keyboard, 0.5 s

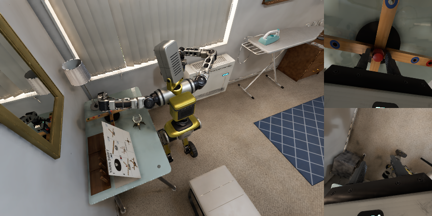R 123 995 1352, 0 100 0, 89 0 -45, 64. L -577 1118 932, 0 100 0, -33 0 94, 40. Base. Camera 1947, -5 76 64, 100 7 0

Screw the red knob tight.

L> q59
